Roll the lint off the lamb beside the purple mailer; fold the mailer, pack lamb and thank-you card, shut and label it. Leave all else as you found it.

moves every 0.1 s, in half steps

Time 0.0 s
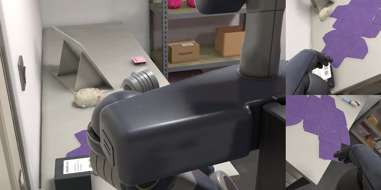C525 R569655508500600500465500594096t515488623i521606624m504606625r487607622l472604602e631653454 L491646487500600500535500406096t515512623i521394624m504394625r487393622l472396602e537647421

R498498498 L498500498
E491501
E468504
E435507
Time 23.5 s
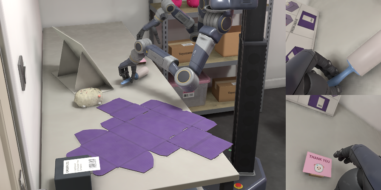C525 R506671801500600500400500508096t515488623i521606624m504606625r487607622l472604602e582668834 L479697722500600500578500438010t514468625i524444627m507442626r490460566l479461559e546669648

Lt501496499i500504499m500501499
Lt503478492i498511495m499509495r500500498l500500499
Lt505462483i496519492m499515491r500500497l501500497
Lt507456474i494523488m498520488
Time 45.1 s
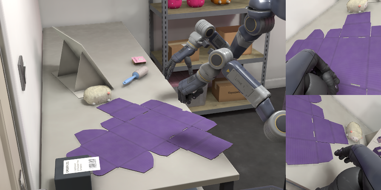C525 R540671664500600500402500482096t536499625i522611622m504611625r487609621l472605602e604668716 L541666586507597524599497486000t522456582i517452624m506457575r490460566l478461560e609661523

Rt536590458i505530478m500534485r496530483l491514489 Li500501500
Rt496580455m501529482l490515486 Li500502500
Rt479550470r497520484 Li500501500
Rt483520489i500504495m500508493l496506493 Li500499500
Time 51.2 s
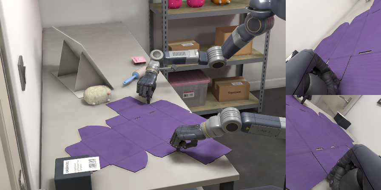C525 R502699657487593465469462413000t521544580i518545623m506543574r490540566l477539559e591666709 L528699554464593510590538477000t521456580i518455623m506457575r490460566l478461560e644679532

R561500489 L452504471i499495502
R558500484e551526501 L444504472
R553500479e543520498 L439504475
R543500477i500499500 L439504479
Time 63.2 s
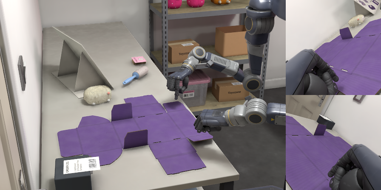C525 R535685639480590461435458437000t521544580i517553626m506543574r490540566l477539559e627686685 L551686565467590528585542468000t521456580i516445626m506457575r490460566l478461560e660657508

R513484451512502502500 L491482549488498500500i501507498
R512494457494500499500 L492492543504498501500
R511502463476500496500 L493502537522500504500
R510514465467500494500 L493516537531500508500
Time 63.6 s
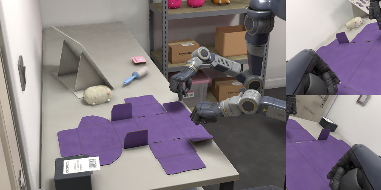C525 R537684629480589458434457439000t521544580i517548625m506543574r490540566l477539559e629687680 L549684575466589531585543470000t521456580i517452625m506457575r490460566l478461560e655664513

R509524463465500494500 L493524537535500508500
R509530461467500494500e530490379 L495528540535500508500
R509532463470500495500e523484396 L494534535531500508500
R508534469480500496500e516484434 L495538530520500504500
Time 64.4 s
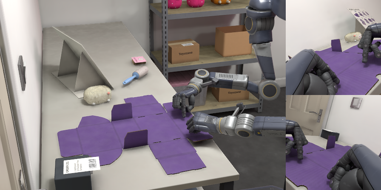C525 R540697616485574434431444453000t521544580i517548625m506543574r490540566l477539559e638684649 L546697589460574554582556485000t521456580i517452624m506457575r490460566l478461560e650663511

R496456524e486510530 L506456479
R493438541508500501500e477516561 L509438463492500499500
R493440552516500503500e473520607 L512436453484500497500
R491450561520500504500e468516645 L514446444478500496500
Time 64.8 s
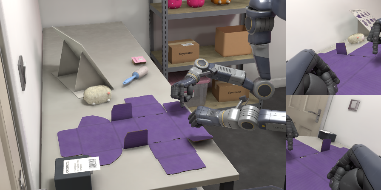C525 R538686624484578439432447450000t521544580i517548625m506543574r490540566l477539559e634687663 L548686580461577550582554482000t521456580i517452624m506457575r490460566l478461560e656662511

R489458563521500506500 L515460440477500494500
R493476539513500504500 L509478461484500497500
R500492514504500501500
hold
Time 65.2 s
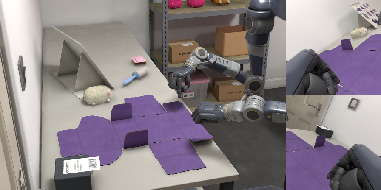C525 R536680633482583448433451444000t521544580i517548625m506543574r490540566l477539559e629687681 L549681572462583541584549476000t521456580i517452624m506457575r490460566l478461560e659656507

hold
hold
L502498502
hold
hold
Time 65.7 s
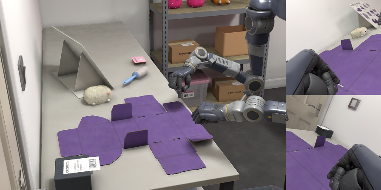C525 R536680633482583448433451444000t521544580i517548625m506543574r490540566l477539559e629687681 L549681572462583541583550476000t521456580i517452624m506457575r490460566l478461560e659656507

hold
R487516538513496504500 L509516483487498496500
R472534574527494507500 L518532467475494493500
R466540587531494508500 L521538463471492493500
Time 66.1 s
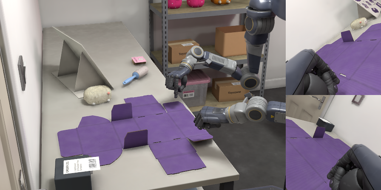C525 R532686643481589458436457436000t521544580i517548625m506543574r490540566l477539559e626686689 L552686566464589529586544473000t521456580i517452624m506457575r490460566l478461560e661657508

R467540581529492507500 L519540465471494493500
R474546568525494507500e486482546 L516546468473494493500
R481552549519496505500 L512552476481496495500
R491546527 L508546489490498498500
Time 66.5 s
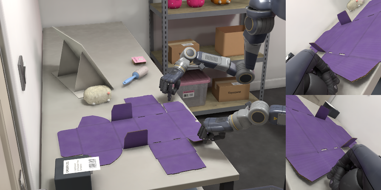C525 R526696657479594473441465427000t521544580i517548625m506543574r490540566l477539559e623682699 L555697560467594512589535469000t521456580i517452624m506457575r490460566l478461560e665660512

R499536508 L504536499
R502520500 L502520502498500500500
R502506498502500500500i500499500 Li500499501
hold
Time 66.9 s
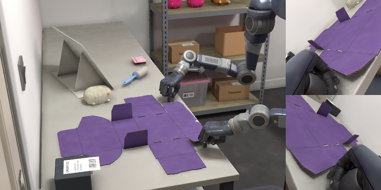C525 R527699658478594473441465427000t521544580i517548625m506543574r490540566l477539559e624683697 L555699560467594511588535469000t521456580i517452625m506457575r490460566l478461560e666661514

hold
R500502500485500495500 L500504502516500503500i500501500
R502500500471500491500 L502502502530502505500i500499500
R502498498465500490500 L503502505535502508500i500499500
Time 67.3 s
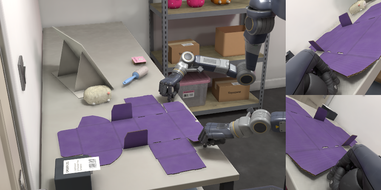C525 R527699657482590461439458432000t521544580i517547624m506543574r490540566l477539559e624683697 L555699560464590525587542474000t521456580i517453624m506457575r490460566l478461560e666656509

R502500498463500489500 L503504505537500511500
R502502498465500490500i500501500 L500504498537498509500i499498501
R502504498465500490500 L497504495535496508500i499497501
R500504500467500490500 L496504501533498510500i499498501
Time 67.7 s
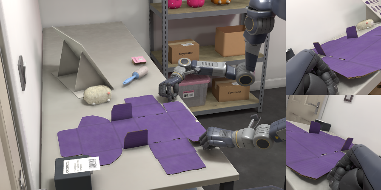C525 R527700656489577438435447445000t521544580i518545624m506543574r490540566l477539559e623683695 L554700561457577547584553488000t521456580i517450625m506457575r490460566l478461560e648631494

R502500502469500492500 L499500508531500510500i500502499
R504496501479500494500 L501496508521502506500i500502499
R503490496489500496500 L501490508511502504500e496506501
R504478491e501498504 L498480510504500501500i500499501e518510501
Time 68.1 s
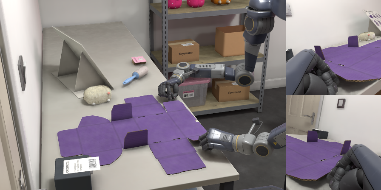C525 R527698655492568428433442453000t521544580i518545623m506543574r490540566l477539559e622684695 L554698563455569557581558495000t521456580i517453624m506457575r490460566l478461560e643631494

R507470485504500503500e506500503 L498472514498498500500
R510466479511500504500 L497466518490500498500
R511466473515500505500i499503501 L494464521485500495500
R509470473515500505500 L494468523483498495500i499500500e546540514
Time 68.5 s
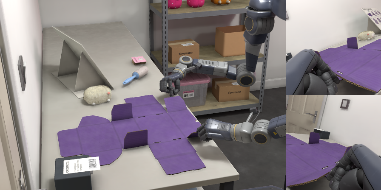C525 R529691650489574434435445448000t521544580i518545624m506543574r490540566l477539559e623684694 L552691567456574551583555491000t521456580i517452625m506457575r490460566l478461560e649633495

R509476475515500505500 L499476530485502495500i500501500e559580535
R509478475515500505500i499504501 L498478532487504496500e576630575
R510478467519500505500i499504501 L494476533480502496500e563656611
R514478458523500506500 L489476539474500495500e518636615
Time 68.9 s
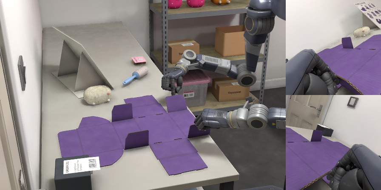C525 R530686644486583445437450441000t521544580i518546624m506543574r490540566l477539559e623684694 L551686573459582541584551482000t521456580i517453624m506457575r490460566l478461560e663658510

R517482452517500505500i499505502 L486482544479498492500
R515488448509500504500 L485490550491498494500
R515500448496500499500i499505502 L487502552504498501500
R517512452483500495500 L489512551517500505500i500498501
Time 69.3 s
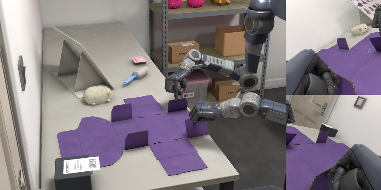C525 R533685633486584447437451439000t521544580i517549625m506543574r490540566l477539559e624685690 L547685584460584538585549482000t521456580i517454624m506457575r490460566l478461560e659675527

R516522458475500493500 L492522545525502509500
R513530462473500493500 L493530539525500509500i499498501
R510534465481500495500i499502500 L492536533519500505500
R509536473490500498500 L493538527512500502500
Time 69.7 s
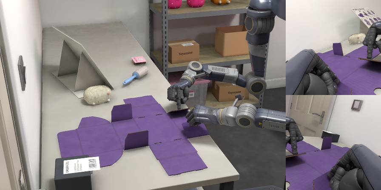C525 R536692624489575434435445448000t521544580i517551625m506543574r490540566l477539559e630688677 L545692593457574551583555490000t521456580i517453624m506457575r490460566l478461560e658676529

R507536481496500499500i499500500 L496536522
R506534487i500499500 L499532516
R502506502 L504504501i499498501
R497466518i500498500 L507466483
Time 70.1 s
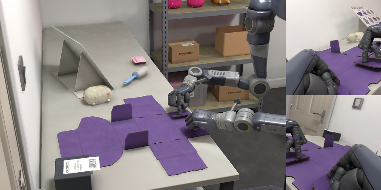C525 R536696622490574433435444449000t521544580i517551625m506543574r490540566l477539559e632688670 L545696595456574552583555491000t521456580i517452625m506457575r490460566l478461560e657676529

R492442535506500501500e478496577 L510444467494500499500
R490438547511500504500e469490596 L514438458488500498500
R488444557517500505500i500499500e463482595 L518444446481500495500
R485454562523500506500 L520454436477500494500i500501500
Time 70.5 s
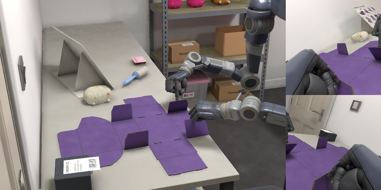C525 R533683634487580442436449443000t521544580i517548625m506543574r490540566l477539559e626686689 L548683583459580543584552485000t521456580i517451625m506457575r490460566l478461560e660673525

R488470547517500505500 L515470452483500495500
R496488520 L507488481
hold
Ri500499500
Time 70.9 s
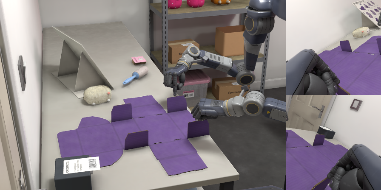C525 R532680639486583446437451440000t521544580i517548625m506543574r490540566l477539559e622683696 L549681578460583539585549482000t521456580i517453624m506457575r490460566l478461560e660669520

hold
hold
hold
R481498529510510500500 L501498462491490494500
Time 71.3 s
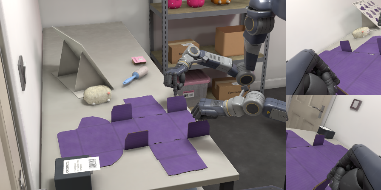C525 R532680639486583446437451440000t521544580i517547624m506543574r490540566l477539559e622683696 L549681579460583539585549482000t521456580i517453624m506457575r490460566l478461560e660669520

R459496558521520498500 L502496423484478489500
R451494568523522498500 L502496411482474487500
R450496566523522498500 L500498411482476485500
R444504563521524498500 L492504411484476485500
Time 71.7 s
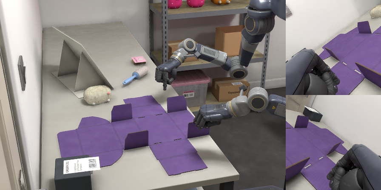C525 R520680655480592465426463444000t521544580i517547624m506543574r490540566l477539559e615678705 L549680557464592519593537494000t521456580i517453624m506457575r490460566l478461560e662669520

R439510558517526495500e463472534 L481510411486474485500e478494486
R433514555515528495500e458472529 L473516414490472486500e470496486
R427518554515528495500e456474521 L468518415490472488500e464496487
R425520554515528497500e453474514 L468520415490472488500e462496487
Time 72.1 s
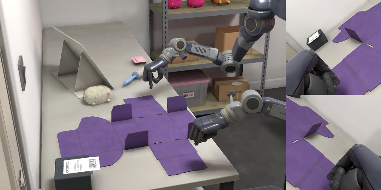C525 R504684668479596481414473457000t521544580i517547624m506543574r490540566l477539559e606672711 L543684537472596505595528511000t521456580i517453624m506457575r490460566l478461560e655667517

R428520552515528497500 L468520415490472488500e460492487
R434526551513526496500 L470526419492474490500e462492487
R441532546511522496500 L474532428494478491500
R464546532507514497500 L488546453495486495500
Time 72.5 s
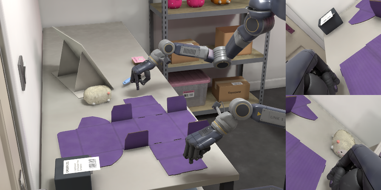C525 R489691679480598493407479471000t521544580i517547624m506543574r490540566l477539559e596667712 L537691520480598495594521527000t521456580i517453624m506457575r490460566l478461560e647666514

R487556514504506501500 L497554481
R502544500 L502542500
R506524491 L500522510
R507510485 L497508516
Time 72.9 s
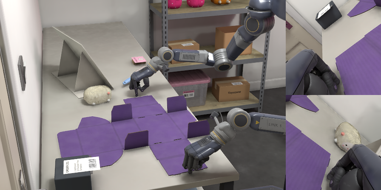C525 R489699679480598494406479472000t521544580i517547624m506543574r490540566l477539559e597669710 L536699519479598494594521528000t521456580i517453624m506457575r490460566l478461560e648669518

R507502483 L497504518
R504500487 L498502514
R503500494498500498500i500502501 L501502508502500498500
R502500498485500495500 L501502504516500503500
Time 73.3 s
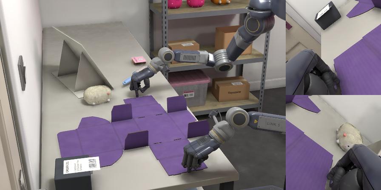C525 R490699677480598493406479473000t521544580i517547624m506543574r490540566l477539559e597670709 L536699521479598496594521529000t521456580i517452624m506457575r490460566l478461560e647670519

R502498502471498491500 L502502500529502507500e517494495
R500494502465498490500 L502498500535502510500
R500490502463500489500 L502492500537502511500i500499500
R502490500463500489500 L502488502537500511500
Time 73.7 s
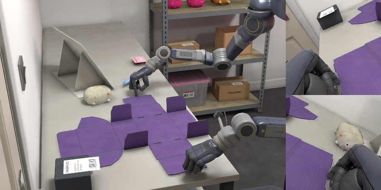C525 R489698678488594468404480478000t521544580i517550625m506543574r490540566l477539559e596669710 L536698521473594520592520533000t521456580i517453624m506457575r490460566l478461560e651669518

R502486498465498490500e491492504 L502484502535500510500e513494494
R503476492479498494500e493490507 L501476508523502508500i500497501e506492491
R507468485i500498499e495492505 L499468516i500498501e497492491
R508462479496498499500i500497499e497494506 L498460524504502501500i500497501e492492490
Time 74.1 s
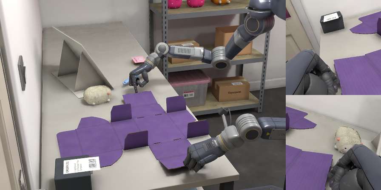C525 R489693677491590457404481481000t521544580i517550625m506543574r490540566l477539559e595667711 L536694521468590532591519536000t521456580i517452624m506457575r490460566l478461560e653667516

R509458473494498499500 L495456530506502501500e488492490
R512456466491498496500i500499500 L491454537509502504500i500499500e485494491
R514458458487498496500i500497499 L488456545513502504500
R517464450487498496500i501496499 L487462552514502502500i500498501
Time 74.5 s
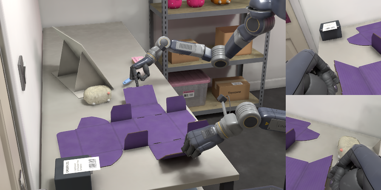C525 R491683672491587452403481482000t521544580i517550625m506543574r490540566l477539559e594666712 L534683526466587536591519538000t521456580i517451625m506457575r490460566l478461560e651666514

R518474446491498496500i501495498 L485472558510502502500i499497501
R517500450498498498500 L486500554502502498500
R514522454504496499500 L487524550496504497500i500499500
R517526450509496497500 L488526555493504495500
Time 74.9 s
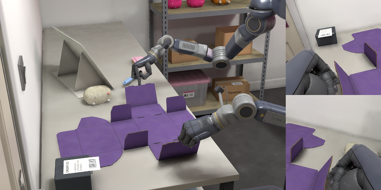C525 R493677663490585449404479483000t521544580i517548624m506543574r490540566l477539559e594667710 L532678534463585538590521539000t521456580i517452624m506457575r490460566l478461560e647667515

R517522452511496496500 L486522554492504490500
R505514485515496497500 L492516521490502488500i499497501e478488486
R494500523519498497500 L503504484484502487500i500502500e491472472
R492470533526498501500e481464529 L509474473476502486500i500502500
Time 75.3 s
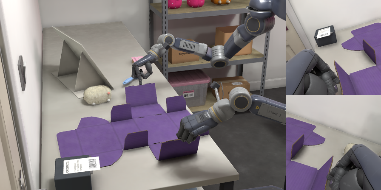C525 R494676663490591460404480480000t521544580i518545623m506543574r490540566l477539559e593666711 L532676535469591528591520535000t521456580i517451625m506457575r490460566l478461560e644664512

R495442526527498507500i500498499e474454532 L510444479473502489500i500499500
R501452516517500505500 L510452488483500495500i500501500
R505480507i500501500 L509480497494500499500
Ri500501500
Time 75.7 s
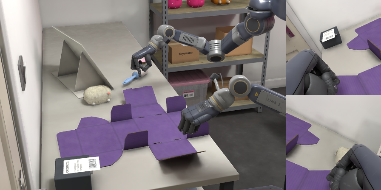C525 R493668666487594470405480478000t521543580i518544623m506543574r490540566l477539559e589659716 L533669533473594518592520533000t521456580i517452624m506457575r490460566l478461560e640657506

hold
hold
hold
R504498499
hold
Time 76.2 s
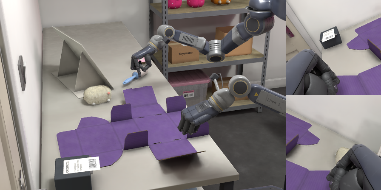C525 R493668666487594470405480478000t521543580i518544623m506543574r490540566l477539559e589659716 L533669533473594518592520533000t521456580i517452625m506457575r490460566l478461560e640657506

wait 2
Lt500499502i500497501
Lt499502518i499483504m500499511r500501505l500501501
Lt497519538i500466504m499490531r499499524l501503514
Lt495542541i502456501m498462547r498473550l499490539
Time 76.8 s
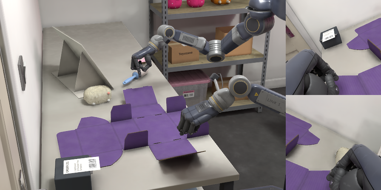C525 R493668666487594470405480478000t521543580i518544623m506543574r490540566l477539559e589659716 L533669533473594518592520533000t521456590i517443627m506457580r490461569l478462560e640657506

Lt495552526i504460497m498441539r498445550l495457547
Li502476497m499447520r498435530l493434528
Lt499520498i503485496r500462509l496448507
Lt500508498m500489499r500482498l499474495
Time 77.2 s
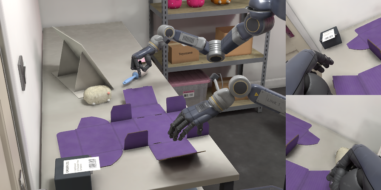C525 R493669666487594470405480478000t521543580i518544623m506543574r490540566l477539559e589659716 L533669533473594518592520533096t515509624i520399626m504397626r488401623l472406607e640657506

Lr500493498l500492497
Ll500494497
hold
Ri499506502
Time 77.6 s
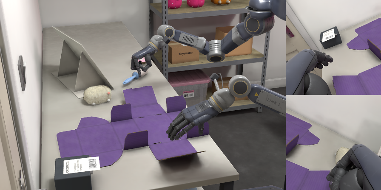C525 R493668666487594470405480478000t521543580i518544623m506543574r490540566l477539559e589659716 L533669533473594518592520533096t515513623i521394624m504394625r488394621l472396603e640657506

Rt500502507i498514504 Lr500499500
Rt499494527i497531506
Rt496470542i497542503l501500500
Rt495447535i499547498
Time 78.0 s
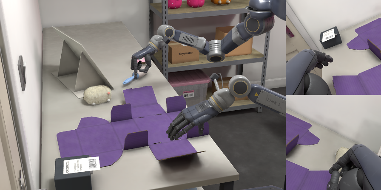C525 R493669666487594470405480478003t519538606i515570629m506543574r490540566l478539559e589659716 L533669533473594518592520533096t515513623i521394624m504394625r488393621l472396602e640657506

Rt496452518i500536495
Rt498470502l501500500
Rt499487498
hold
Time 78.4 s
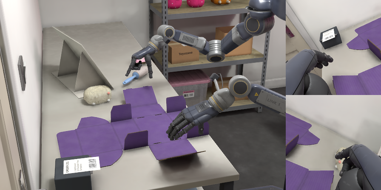C525 R493669666487594470405480478070t515489623i515605624m506543574r490540566l479539559e589659716 L533669533473594518592520533096t515513623i521394624m504394625r488393621l472396602e640657506

hold
R522498492505486507500t500509501i500495501 L493498537494516497500t500495501i500509501m500505500r500506500l500503502
R541498485510472514500t500512502i500489502 L485496574491530494500t500488502m500512500r500512500l500509505
R548498484509466516500t500515501i500489501 L480496588489534494500t500491501i500508501
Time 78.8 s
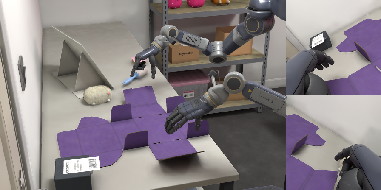C525 R497668664485595472409476467062t515495624i515600625m506543574r490540566l479539560e592661716 L531669541477596518596519521093t515508624i521401625m504399625r488399621l472399604e634655506

R548498484509466516500t500512500i500486500 L482496588489534494500t500494500i500504500m500505500r500505500l500504502e436468495
R550498484509466516500t500510500i500488500 L482494588489536494500t500496501i500504501r500502500l500502501e433464498
R550498484510466514500t500512500i500488500 L483494586489536494500t500485501i500510501m500503500e430466506
R548496484510466514500t500513500i500487500 L483496586489534494500t500499500i500501500m500501500e427468513
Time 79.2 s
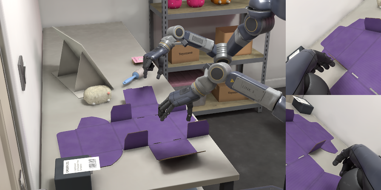C525 R509668660481595475426469440037t515511625i515583625m506543574r490540566l479539559e598664717 L526668562487598514599514490072t515495626i521410626m504405625r488405621l472404607e620647506

R548498484509466516500t500511500i500488500 L483496586489534494500m500501500e425468521
R550498484509466516500t500509500i500488500 L482496588489536496500e426468527
R550496484510468514500t500509500i500495500 L483494586489536496500e427468534
R548498482510468514500t500508500i500495500 L483496586489534494500e427470542
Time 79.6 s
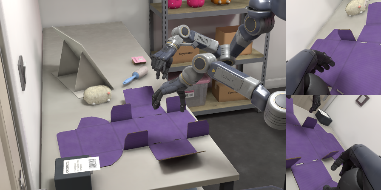C525 R518668657476594476445467424021t515521625i515571625m506543574r490540566l479539559e603666718 L523667579494600508594508466079t515500624i521406625m504406625r488405621l472405607e603640511

R548498482510466514500t500503500i500496500 L483500584491532494500e430472548
R548498484508466514500t500503499i500495499 L485512574491530496500
R548498484508466514500t501516495i502483495m500500498r500500498l500500498 L485526560492524497500
R550498483510466514500t500507499i500494499m500500499r500500499l500500499 L487552536496516497500
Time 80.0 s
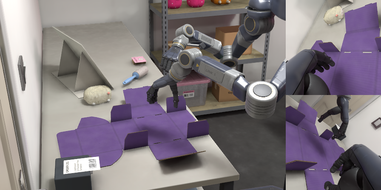C525 R529667653471593476474468409003t515533623i516560623m506543573r490540565l479539559e607668718 L518672597500600501583501444079t515500624i521406625m504406625r488405621l472405607e590636522

R550498483509468516500t501513497i501488497m500500497r500500497l500500498 L491578517498508500500
R548498482509468516500t499491503i498509503m500500501r500500501l500500501 L493588503e508538514
R548496482510466514500t500491502 L494586497e510534510
R548498484510466514500 L497570495
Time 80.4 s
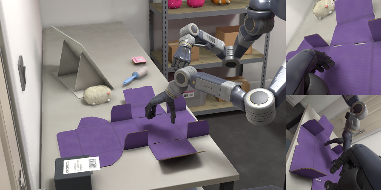C525 R539667649466591475501474404010t515529624i515565625m506543574r490540566l478539559e609668718 L516691597500600500582500442079t515500624i521406625m504406625r488405621l472405607e591643525

R548500484510468514500e503494509 L498554498
R542506483510470514500t500499500 L500542500
R532514481508472512500i500501500 L502534500
R512536478505480507500 L502518498
